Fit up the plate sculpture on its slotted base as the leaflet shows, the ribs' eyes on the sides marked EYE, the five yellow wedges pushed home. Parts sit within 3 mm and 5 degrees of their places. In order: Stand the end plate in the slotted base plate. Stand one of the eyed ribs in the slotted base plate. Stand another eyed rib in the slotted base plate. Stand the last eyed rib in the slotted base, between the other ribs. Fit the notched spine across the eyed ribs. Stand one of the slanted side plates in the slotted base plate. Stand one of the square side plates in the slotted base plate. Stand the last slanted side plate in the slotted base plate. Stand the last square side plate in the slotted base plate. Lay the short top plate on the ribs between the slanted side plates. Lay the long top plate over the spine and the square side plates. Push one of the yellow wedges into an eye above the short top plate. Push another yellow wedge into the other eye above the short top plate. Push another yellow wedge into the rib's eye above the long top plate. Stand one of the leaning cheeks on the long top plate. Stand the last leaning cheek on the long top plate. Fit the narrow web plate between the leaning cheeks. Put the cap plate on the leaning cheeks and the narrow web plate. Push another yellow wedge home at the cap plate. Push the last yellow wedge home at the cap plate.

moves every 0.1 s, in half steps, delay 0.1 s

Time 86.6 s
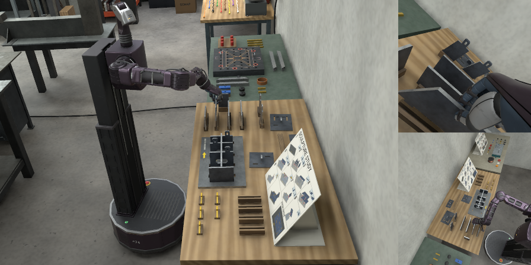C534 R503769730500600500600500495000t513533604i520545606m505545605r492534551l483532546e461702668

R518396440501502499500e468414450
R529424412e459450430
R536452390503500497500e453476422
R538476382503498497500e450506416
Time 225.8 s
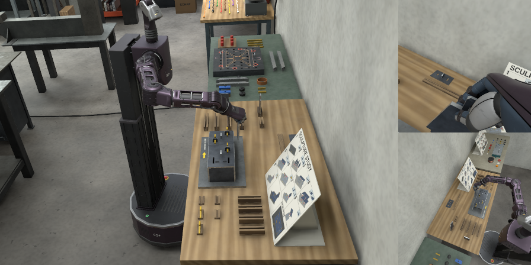C534 R523749634506592538600495495000t513533604i520545605m506545605r492534550l483532546e433704630

R445490392
R448500401
R460522423e506510500
R475542451e513512501
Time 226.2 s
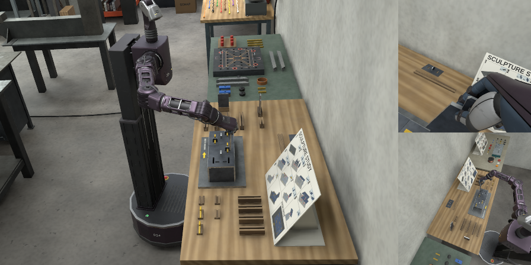C534 R513751612508592538600494495000t513533604i520545605m506545605r492534550l483532546e430706629

R488548478e514516502
R496538493e509514503
R499520501e503504503
R499504504
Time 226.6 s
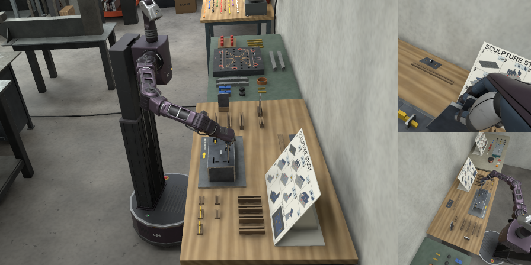C534 R512758610507592538600494495000t513533604i520545605m506545605r492534550l483532546e432708630

hold
hold
hold
hold
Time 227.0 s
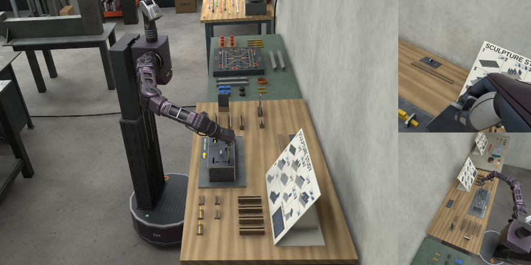C534 R512758610507592538600494495000t513533604i520545605m506545605r492534550l483532546e432708630

hold
R499494504
hold
hold
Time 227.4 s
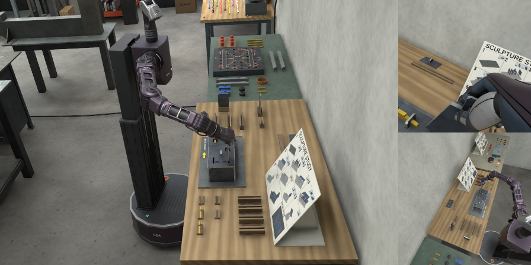C534 R512758610507592538600494495000t513533604i520545605m506545605r492534550l483532546e432708630

hold
R499498504500500497500
R497502506501502496500
R497506506500504494500
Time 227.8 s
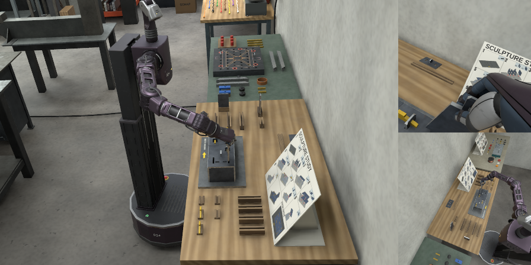C534 R512759611509592538600493494000t513533604i520545605m506545605r492534550l483532546e431708630

R499508504498504496500
R497508503
R497508503500502500500
R499506504
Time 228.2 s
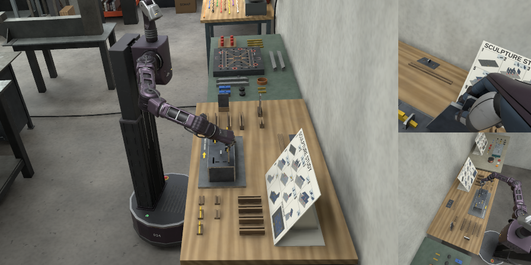C534 R512761611511592538599491492000t513533604i520545605m506545605r492534550l483532546e430709629

R499506504
R497506506
R496508504
R496508504
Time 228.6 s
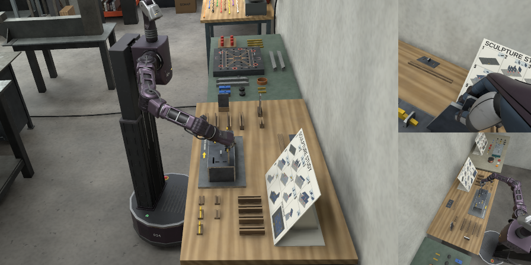C534 R512763611511592538599491492000t513533604i520545605m506545605r492534550l483532546e430710630

R499508504
R499504504
hold
R499504504500500500500
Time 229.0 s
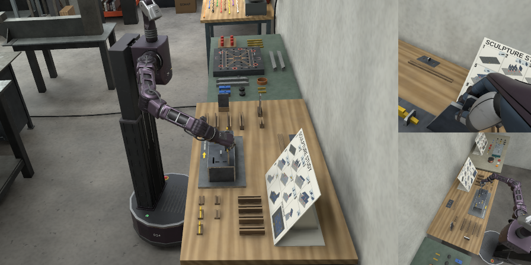C534 R512764611512592538599491492000t513533604i520545605m506545605r492534550l483532546e430710630

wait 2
Rt505532481i496483492m498483490l499500500
R499502504t501512496i499494498m499494497l499500500
Rt500499500i500501500m500501500l501500500
Rt500497500i500503500m500503500l501500500
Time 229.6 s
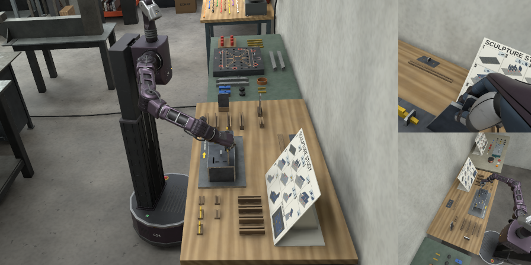C534 R512764611512592538599491492003t513531604i520547606m505547606r492534550l483532546e430710630

Rt500496500i500505500m500505500
R497496503t500490500i500510499m500511499r500500502l500500501
R497474503t500492500m500509499r500500504l500500503
R499450504t500495500i500505500m500505500l500500502
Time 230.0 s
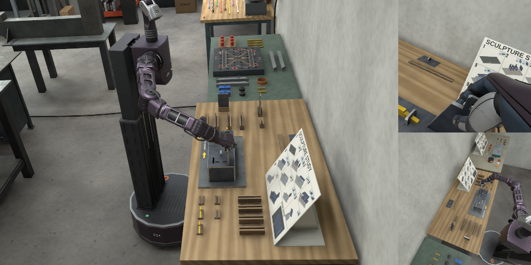C534 R511762611511592538599491492021t512522604i520556605m505557605r492534553l482532548e429710629

R503424514
R509410531r500500502l500500501
R523424563t500501501m500499500l500501502
R538452597500498503500l500500501
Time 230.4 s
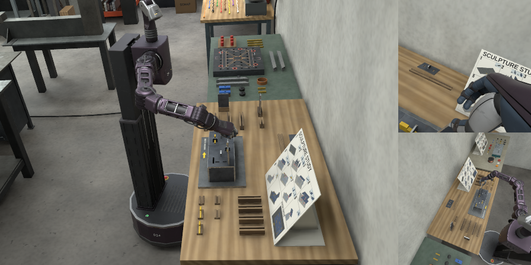C534 R514748617511592538599491492022t512522604i520557605m505557605r492534555l482532549e426705629

R544478616l500501501e509484503
R548492623500500503500e518482504
R547498625
R547498622500500503500
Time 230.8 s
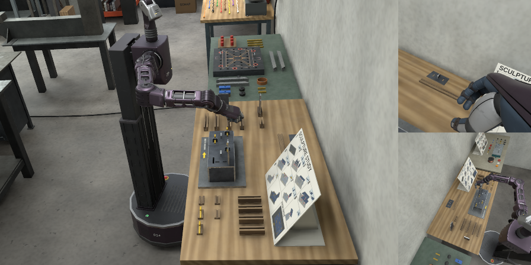C534 R524745644509592537599493493021t513523605i520557605m505556605r492534555l482533550e430702629

R547498622
R548498623
R547498625501500501500e567476520
R547498625500498503500
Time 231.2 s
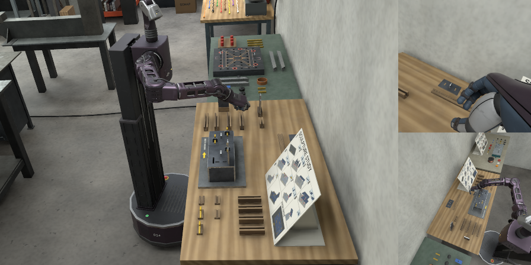C534 R534745668507592537600495493021t513523605i520557605m505556605r492534555l482533550e442699632

R547498625
R545500623
R545500623501500501500
R545498621e585482556
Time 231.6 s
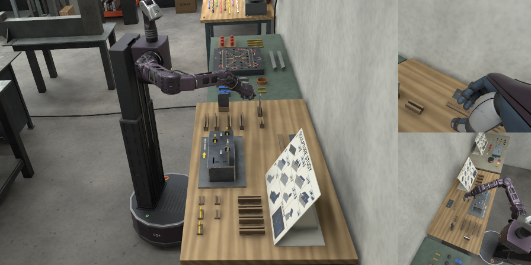C534 R543745692506593537600496494021t513523605i520557605m505556605r492534555l482533550e459695640

R547498622500500503500
R545498623
R547500625
R547504622500500500500e576500586
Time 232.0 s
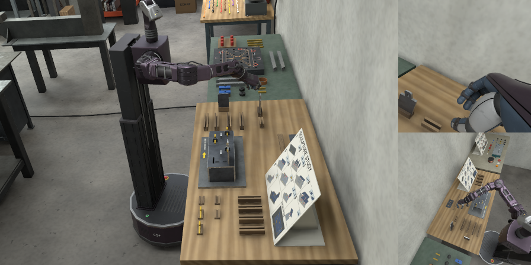C534 R552745714504593537600498494021t513523605i520557605m505556605r492534555l482533550e476693655

R545516621500500503500e570508592
R542530618e566518599
R541552611e556534598
R536568598500500500500
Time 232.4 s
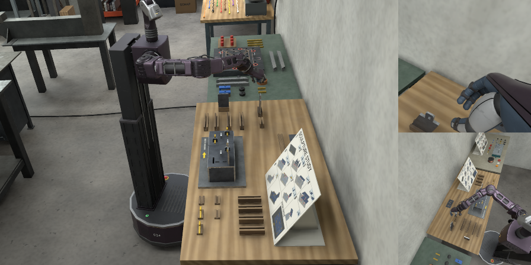C534 R562753739502593537600500495021t513523605i520557605m505556605r492534555l482533550e490696675

R529584577
R520590555500500500500
R509582531
R502568513
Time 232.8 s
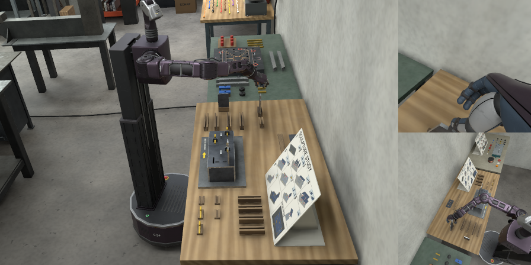C534 R566770750502593537600500495021t513523605i520557605m505556605r492534555l482533550e495709688

R499538501
hold
R499500501
hold
hold
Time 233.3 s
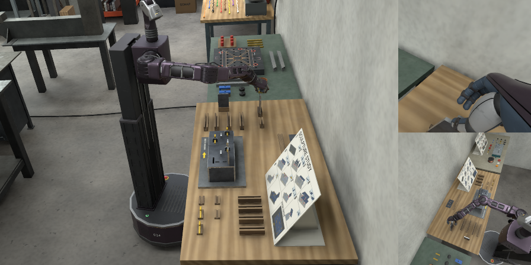C534 R566773749502593537600500495021t513523605i520557605m505556605r492534555l482533550e495712689

hold
R499500501
R499500499
hold
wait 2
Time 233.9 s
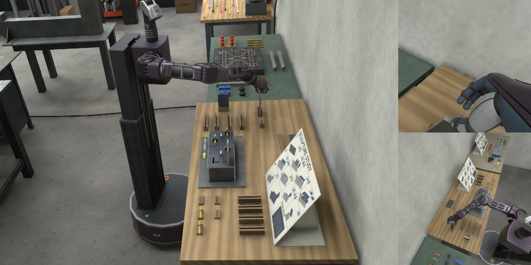C534 R566773749502593537600500495021t513523605i520557605m505556605r492534555l482533550e495712689

R499516501e502502507
R499530501
R499540501499498501500
R499542501
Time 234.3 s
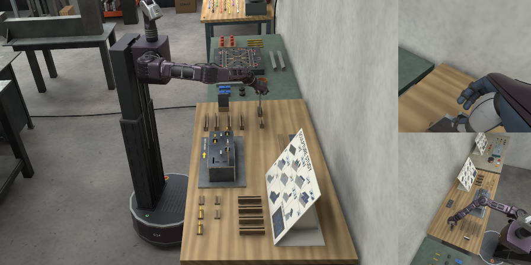C534 R566779749501593537600501495021t513523605i520557605m505556605r492534555l482533550e495715690

R499540501
R497534503
R497518503
R499506501
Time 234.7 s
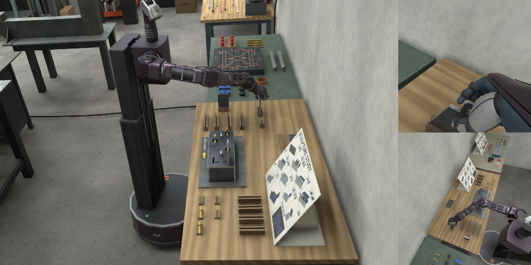C534 R566785749501593537600501496021t513523605i520557605m505556605r492534555l482533550e495719692

hold
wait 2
R499500501t500506500i500494500m500495500
hold
Rt500507500i500494500m500495500
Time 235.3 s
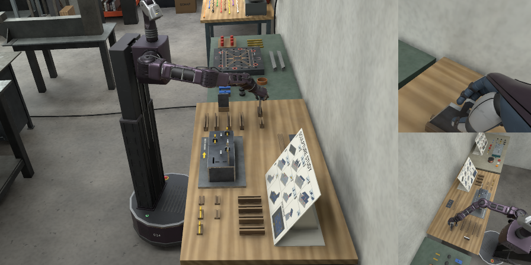C534 R566785749501593537600501496013t513527605i520552606m505552605r492534555l482533550e495720692

Rt500506500i500494500m500495500
Rt500506500i500494500m500495500
Rt500506500i500494500m500495500
Rt500502499i499499499m500495500
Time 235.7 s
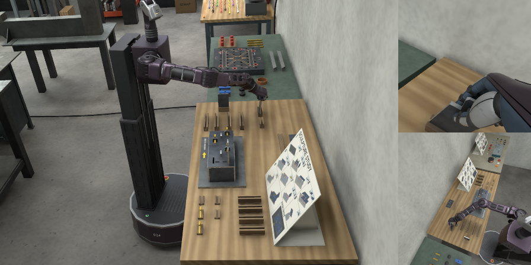C534 R566785749501593537600501496003t513531606i521547606m505547606r492534555l482533550e495720692

Rt502520492i497490496m499493496r500500499l500500499
Rt505536479i495483491m499486490r500500497l500500498
Rt508545467i495477487m498480485l501500498
Rt507543468i493477487l501500498
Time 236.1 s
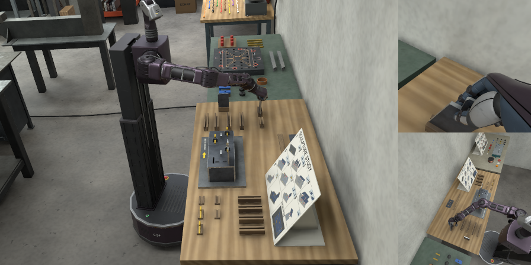C534 R566785749501593537600501496000t513534605i521546605m504546604r492534553l482533548e495720692

Rm500480487r500500498l501501498
Rt507542469r500500498
Rl501499498
Rr500500499l501498499
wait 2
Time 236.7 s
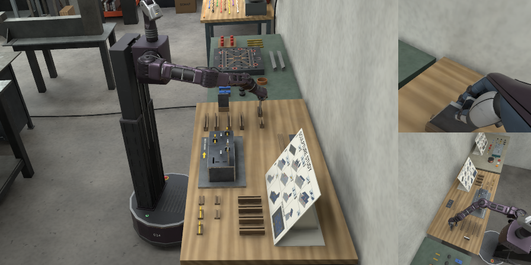C534 R566785749501593537600501495000t513534604i521546605m505546605r492534551l483532546e495720692

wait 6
R497476500
R497450500
R499422501
R497404503e502436483
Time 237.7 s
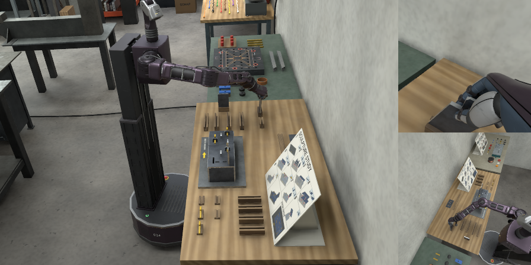C534 R566780749501593537600501495000t512534604i521546606m506546605r492534551l483532546e495715690

R496386502e501424482
R496374502e498424484
R497366497e491420483
R491368489
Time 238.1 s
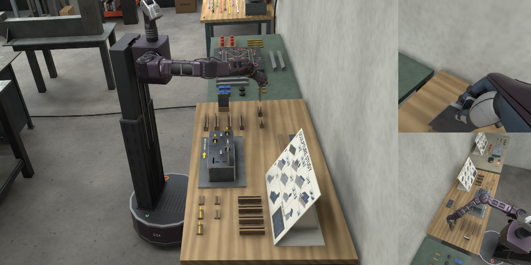C534 R566757749501593537600500495000t512534604i521546605m506547605r492534551l483532546e495700686

R479372469
R468386444501500499500
R457404420e454442420
R448424404
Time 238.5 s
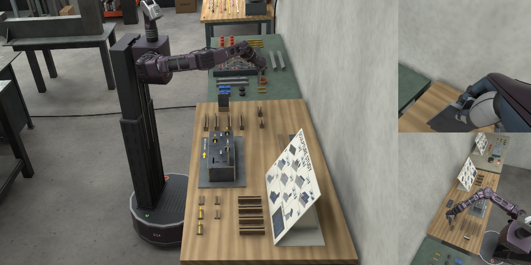C534 R560731739502593537600499495000t512534604i521546605m506547605r492534551l483532546e488686675

R442446392500500500500
R438466386499500499500
R436484384
R438494383500500500500e411508407
